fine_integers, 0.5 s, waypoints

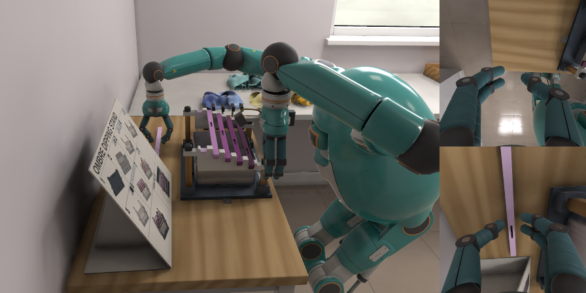R 674 -149 61, -1 0 -100, -100 -1 1, 25, tips 0 -22 145, 12 20 146, -12 20 147. L 388 367 229, 0 0 -100, 1 -100 0, 27, tips 0 23 146, 12 -22 147, -12 -21 146. Base. Camera 562 1111 648, -8 -89 -44, -100 7 3
67391,-14860,6058,22301,-22069,-110,2503,0,-2191,14497,1152,2017,14646,-1151,2027,14651,38819,36713,22893,31410,142,-13,2701,0,2262,14563,1152,-2163,14680,-1151,-2135,14645,0,0,0

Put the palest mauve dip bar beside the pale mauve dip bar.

67898,-15054,1798,22323,-22090,70,2494,0,-2201,14495,1152,1947,14646,-1152,1958,14651,38771,36729,22909,31407,141,-16,2715,0,2259,14569,1151,-2193,14634,-1152,-2135,14603,19,7,0
